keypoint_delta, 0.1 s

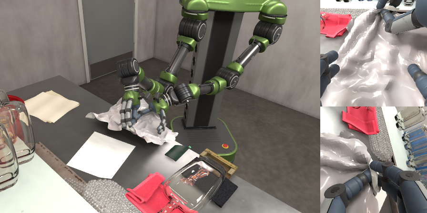R -80 539 688, -4 39 -92, -42 -84 -34, 0, tips 0 -4 145, 12 3 146, -12 2 147. L -12 599 765, -42 31 -85, -88 11 47, 108, tips 0 63 145, 12 -62 147, -12 -61 147. Camera 1403, 4 55 84, 100 -7 0

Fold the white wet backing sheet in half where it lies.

R500506500501499499501499499t500522488i500485492m500482490 L503497498497499499506499497t500500500i500501500m500500500
